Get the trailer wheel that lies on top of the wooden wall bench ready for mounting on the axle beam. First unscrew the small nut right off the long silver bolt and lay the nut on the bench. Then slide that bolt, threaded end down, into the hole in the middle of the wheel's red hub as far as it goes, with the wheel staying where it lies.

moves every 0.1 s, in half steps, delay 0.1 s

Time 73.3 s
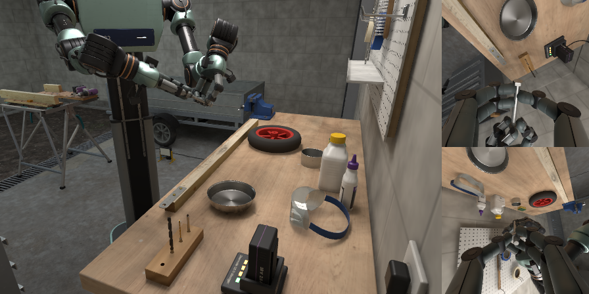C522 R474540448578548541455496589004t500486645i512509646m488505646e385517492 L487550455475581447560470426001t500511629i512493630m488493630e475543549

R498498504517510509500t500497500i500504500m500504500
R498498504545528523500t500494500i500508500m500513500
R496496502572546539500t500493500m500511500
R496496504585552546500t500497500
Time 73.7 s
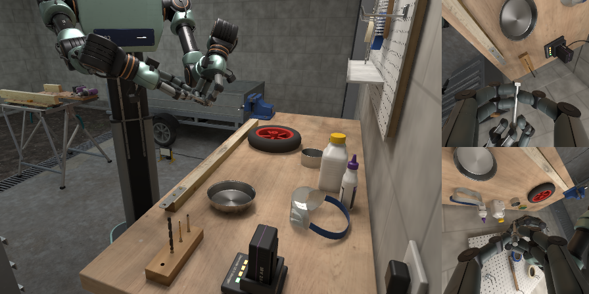C522 R474540448578548541477461589017t500480645i512515646m488515646e385517492 L487550454475581447560470426001t500511629i512493630m488493630e475543549

R498496504587554546500t500501500
R498498504587554546500
R498498504587552546500
R496498504587554546500
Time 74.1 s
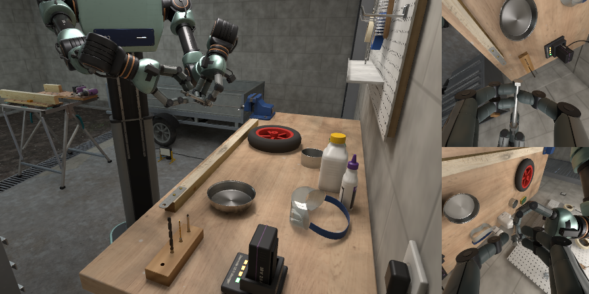C522 R474540448577548542529415544019t500481645i512517646m488518646e386516492 L487550454475581447560470426001t500511629i512493630m488493630e475543549

R496496504585554546500
R496498504587554546500
R498498504589554546500
R498498504589554548500
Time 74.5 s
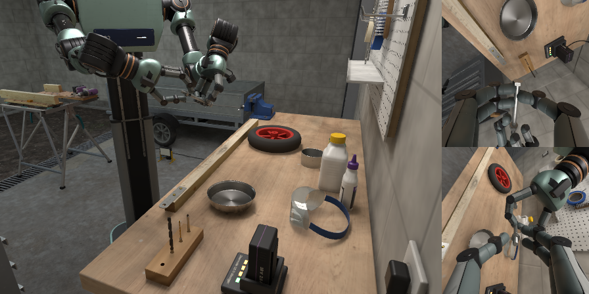C522 R474540448577548541561427470019t500481645i512517646m488518646e386517492 L487550455475581447560470426001t500511629i512493630m488493630e475543549

R498496504589556548500
R498496504585554546500
R496498504585554546500
R496498504585554546500
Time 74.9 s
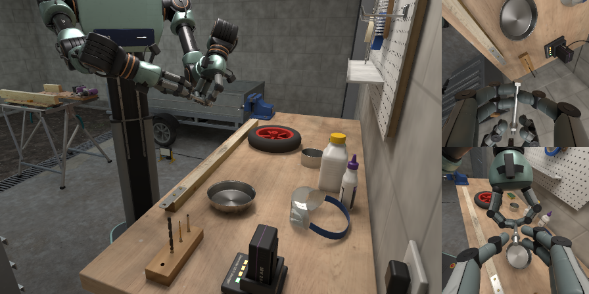C522 R474540448577548541551490415019t500481645i512517646m488518646e386516492 L487550454475581447560470426001t500511629i512493630m488493630e475543549

R496498504587554544500
R498498504589554546500
R498498502585552546500
R498496502585554546500
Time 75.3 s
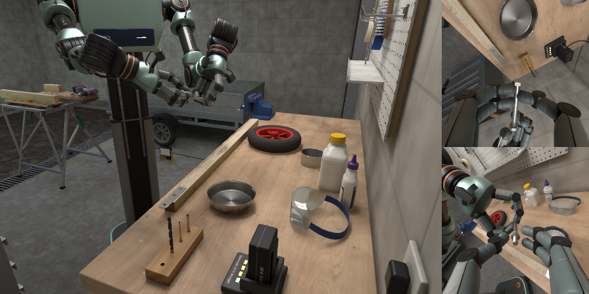C522 R474540448577548542507559420019t500481645i512517646m488518646e386516491 L487550454475581447560470426001t500511629i512493630m488493630e475543549

R496496504585554546500
R496496506585554546500
R498496504587554546500
R498498504587554546500
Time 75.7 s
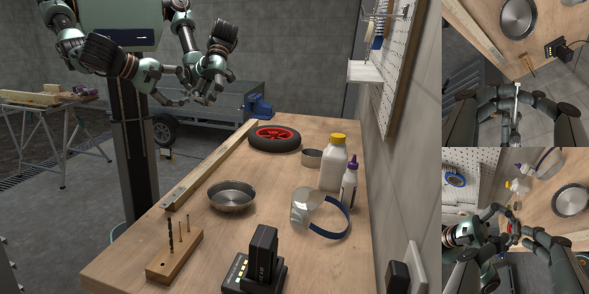C522 R474540448577548541457588478019t500481645i512517646m488518646e386516492 L487550455475581447560470426001t500511629i512493630m488493630e475543549

R496498504587554546500
R496498504587554546500
R498498504589554546500
R498498504587554546500
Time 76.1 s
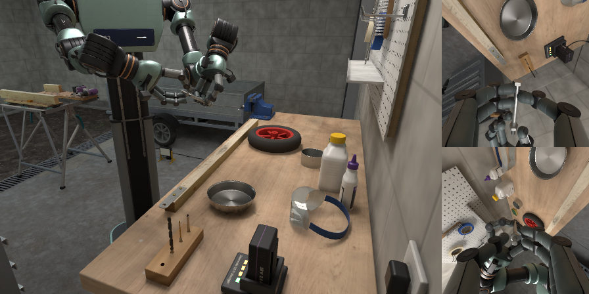C522 R474540448577548542437557553019t500481645i512517646m488518646e386516492 L487550454475581447560470426001t500511629i512493630m488493630e475543549

R498496504560538532500
R498496504525516514500
hold
hold
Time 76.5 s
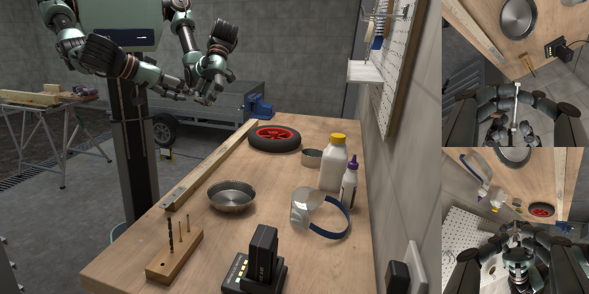C522 R474540448578548541441530575019t500481645i512517646m488518646e386516492 L487550454475581447560470426001t500511629i512493630m488493630e475543549

Rt500504500i500496500m500496500
R496496504498498500500
Rt500504500i500496500
R498498502498498498500t500504500i500495500m500496500
R498498502496498498500t500499500
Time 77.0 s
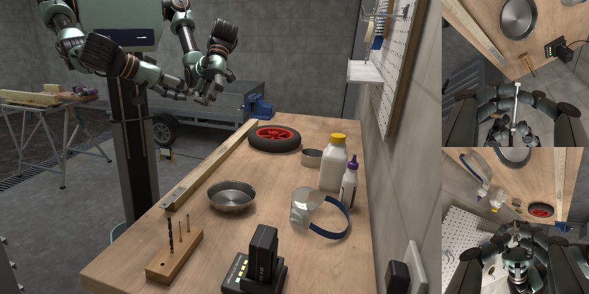C522 R474540448577548542441531574011t500485645i512513646m488514646e386516491 L487550455475581447560470426001t500511629i512493630m488493630e475543549

Rt500499500i500495500m500496500
Ri500495500m500496500
R496496506498498498500i500495500m500496500
R496496506494496496500i500499500m500496501
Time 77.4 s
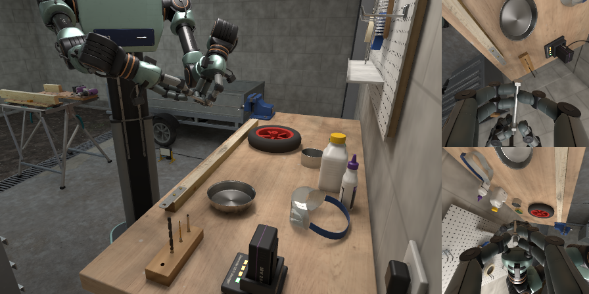C522 R474540448577548542440533573008t500484646i512509647m488509646e386516491 L487550454475581447560470426001t500511629i512493630m488493630e475543549

R498498504485492491500i500501500m500496501
R498498502455474477500m500495500
R498498504428456463500t500504498i500495498m500498498
R496496504417448457500t500508497i500492497m500496497
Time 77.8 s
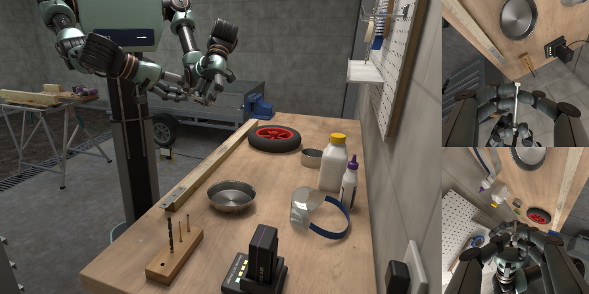C522 R474540448577548541437563545006t500484645i512509647m488506647e386516491 L487550454475581447560470426001t500511629i512493630m488493629e475543549

R496496504415448454500t500511496i500490496m500495496
R496496502413446452500
R496498504411446452500m500494497
R496498504413446454500
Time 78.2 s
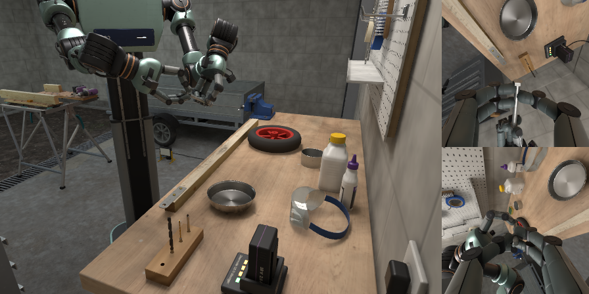C522 R474540448578548541462587471001t500487644i512506646m488505645e386516492 L487550454475581447560470426001t500511629i512493630m488493630e475543549

R496498504413446454500
R496496502413446452500i500492497m500494498
R496496502413446452500
R496496504411446454500
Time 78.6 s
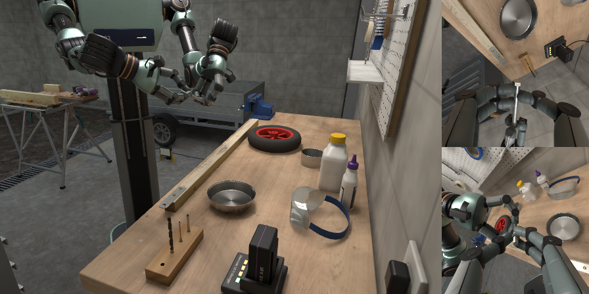C522 R474540448578548541513553416001t500487644i512506646m488505645e385516491 L487550454475581447560470426001t500511629i512493630m488493629e475543549

R496496504413448454500
R496498504413446454500
R496498504411444452500
R496498504413446454500
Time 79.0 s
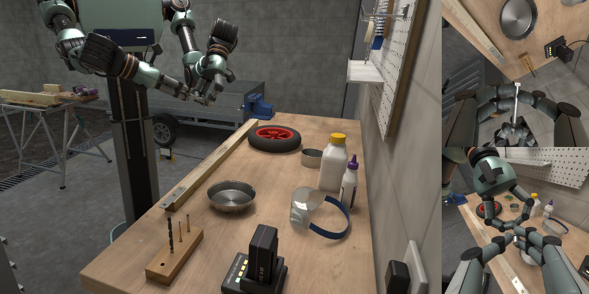C522 R474540448578548541555482418001t500487644i512506646m488505646e385517492 L487550454475581447560470426001t500511629i512493630m488493629e475543549

R496498502411446452500
R498496504413446452500
R496496504413446454500
R496496504413446454500 Li500512492m500512492
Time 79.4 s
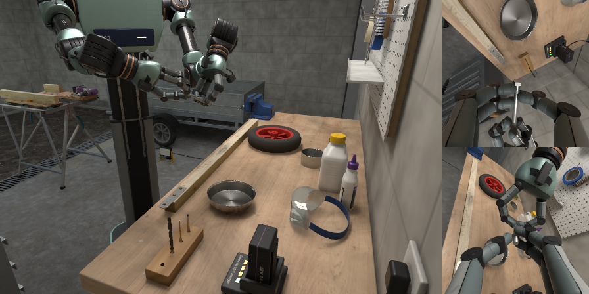C522 R474540448578548541559423476001t500487644i512506646m488505646e385517492 L487550454475581447560470426001t500511629i512493630m488493629e475543549

R496498504413446454500
R496498502411446454500
R496498502411446454500
R496496504413446454500
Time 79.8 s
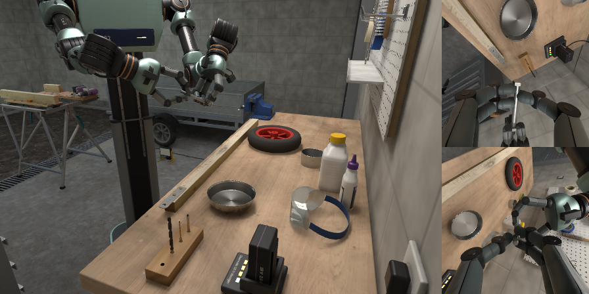C522 R474540448577548541524417551001t500487644i512506646m488505646e385516491 L487550454475581447560470426001t500511629i512493630m488493630e475543549

R496496504413446454500
R498496504411446452500
R498496504413446452500
R496496504413446454500
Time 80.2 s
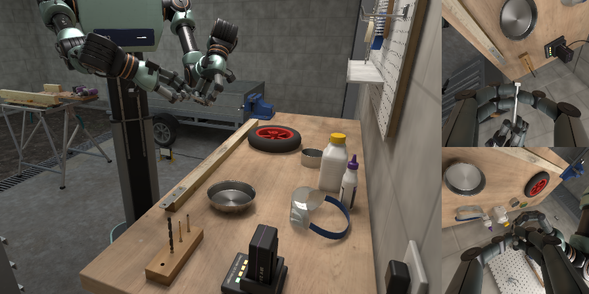C522 R474540448577548542471468590001t500487644i512506646m488505646e385516491 L487550454475581447560470426001t500511629i512493630m488493630e475543549

R496498502438462468500
R496498504473484486500
hold
hold
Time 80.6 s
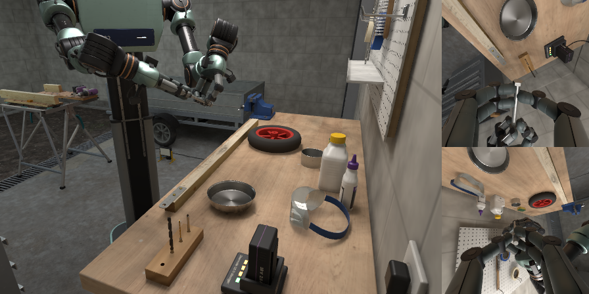C522 R473540448577548541453499588001t500487644i512506646m488505646e385516491 L487550454475581447560470426001t500511629i512494630m488493630e475543549

Rm500495498
R498496504502502500500t500504499i500497499m500498499
R498496502504502500500t500499500i500501500m500501500
R496498504504502502500t500498500i500502500m500502500
R496498504508506505500t500497500i500503500m500503500
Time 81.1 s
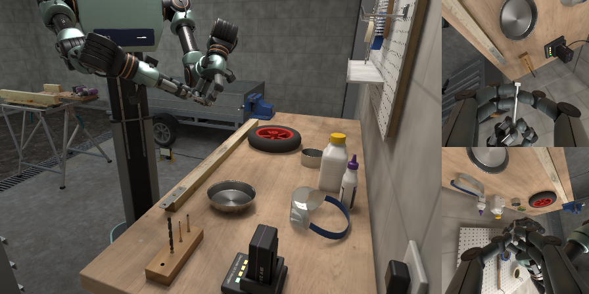C522 R474540448577548542454497589003t500486645i512507647m488506646e385516491 L487550455475581447560470426001t500511629i512493630m488493630e475543549

R496498504517510509500t500496500i500504500m500504500
R498496504545528523500t500494500i500510500m500511500
R498496504572546539500
R498498504583552545500t500499500m500507501
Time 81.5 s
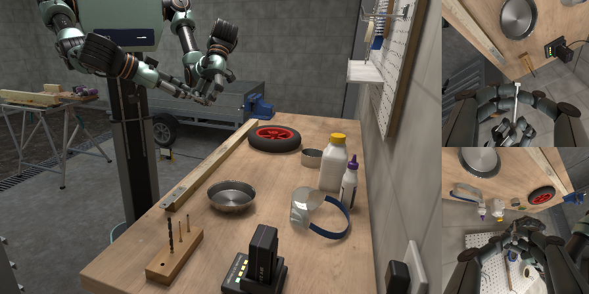C522 R473540448578548541471469591015t500481645i512513646m488513646e385517492 L487550454475581447560470426001t500511629i512493630m488493630e475543549

R496498504587552546500
R496498504587554546500
R498498504585554546500
R498498504585554546500
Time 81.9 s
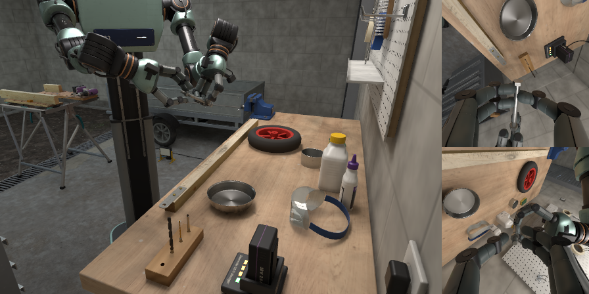C522 R473540448577548541524418552020t500481645i512518646m488518647e385516492 L487550454475581447560470426001t500511629i512493630m488493630e475543549

R498496504587554546500
R496496504587554546500
R496498504587554546500
R496498504587554546500
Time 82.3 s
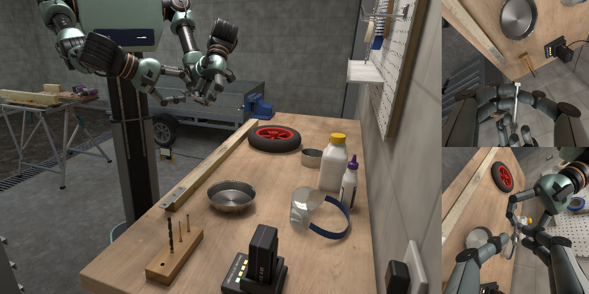C522 R473540448577548541560423479020t500481645i512518646m488518647e385516491 L487550454475581447560470426001t500511629i512493630m488493630e475543549

R498498504587554548500
R498496504587554548500
R498496504587554546500
R498498504587556546500
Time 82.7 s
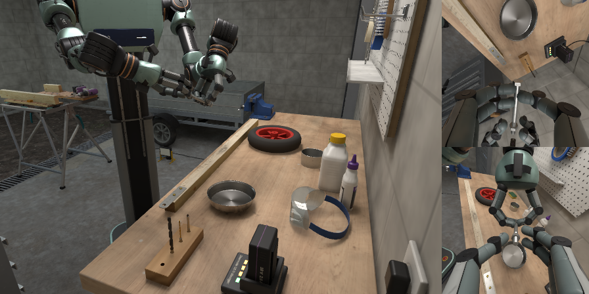C522 R473540448577549542556481419020t500481645i512518646m488518647e386516491 L487550454475581447560470426001t500511629i512493630m488493630e475543549

R496498502585554546500
R496498504587554546500
R496496504587554548500
R498498504589556548500
